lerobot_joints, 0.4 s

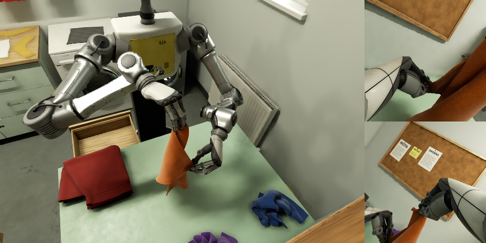R joints 66 52 -46 135 24 -80 69, 627 -74 1292, 58 21 -79, 74 27 61, 0, tips 16 39 135, 25 51 135, 8 53 136, -11 52 132. L joints 40 26 -35 110 38 -53 83, 679 -38 1084, 0 -87 -50, -100 1 0, 0, tips 17 -41 135, 27 -55 136, 7 -53 136, -11 -51 132. Torso joints 779. Base. Camera 978 -244 1748, -59 29 -75, 39 92 5
{"right_j1.pos": 65.8, "right_j2.pos": 52.2, "right_j3.pos": -46.3, "right_j4.pos": 135.4, "right_j5.pos": 24.1, "right_j6.pos": -79.8, "right_j7.pos": 69.1, "right_grip.pos": 0, "right_thumb_x.pos": 16.5, "right_thumb_y.pos": 38.6, "right_thumb_z.pos": 135.1, "right_index_x.pos": 25.2, "right_index_y.pos": 51.3, "right_index_z.pos": 134.8, "right_middle_x.pos": 7.6, "right_middle_y.pos": 53.0, "right_middle_z.pos": 136.3, "right_ring_x.pos": -11.1, "right_ring_y.pos": 51.8, "right_ring_z.pos": 131.8, "left_j1.pos": 39.6, "left_j2.pos": 26.1, "left_j3.pos": -35.1, "left_j4.pos": 110.1, "left_j5.pos": 38.0, "left_j6.pos": -53.4, "left_j7.pos": 83.0, "left_grip.pos": 0, "left_thumb_x.pos": 16.8, "left_thumb_y.pos": -40.7, "left_thumb_z.pos": 135.1, "left_index_x.pos": 26.7, "left_index_y.pos": -55.1, "left_index_z.pos": 136.0, "left_middle_x.pos": 6.7, "left_middle_y.pos": -53.3, "left_middle_z.pos": 135.5, "left_ring_x.pos": -11.2, "left_ring_y.pos": -51.3, "left_ring_z.pos": 131.7, "t1.pos": 779.5, "forward.pos": 0.0, "left.pos": 0.0, "turn_left.pos": 0.0}

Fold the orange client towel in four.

{"right_j1.pos": 65.9, "right_j2.pos": 52.2, "right_j3.pos": -46.3, "right_j4.pos": 135.5, "right_j5.pos": 24.1, "right_j6.pos": -79.8, "right_j7.pos": 69.1, "right_grip.pos": 0, "right_thumb_x.pos": 23.3, "right_thumb_y.pos": 84.6, "right_thumb_z.pos": 110.2, "right_index_x.pos": 18.3, "right_index_y.pos": 29.2, "right_index_z.pos": 123.0, "right_middle_x.pos": 4.9, "right_middle_y.pos": 39.2, "right_middle_z.pos": 128.4, "right_ring_x.pos": -11.1, "right_ring_y.pos": 52.2, "right_ring_z.pos": 131.7, "left_j1.pos": 39.5, "left_j2.pos": 27.2, "left_j3.pos": -34.8, "left_j4.pos": 111.0, "left_j5.pos": 38.5, "left_j6.pos": -53.8, "left_j7.pos": 82.5, "left_grip.pos": 0, "left_thumb_x.pos": 23.5, "left_thumb_y.pos": -85.7, "left_thumb_z.pos": 109.6, "left_index_x.pos": 17.9, "left_index_y.pos": -28.6, "left_index_z.pos": 122.1, "left_middle_x.pos": 4.8, "left_middle_y.pos": -39.9, "left_middle_z.pos": 127.7, "left_ring_x.pos": -11.2, "left_ring_y.pos": -51.2, "left_ring_z.pos": 131.7, "t1.pos": 779.5, "forward.pos": 0.2, "left.pos": 0.1, "turn_left.pos": 0.0}
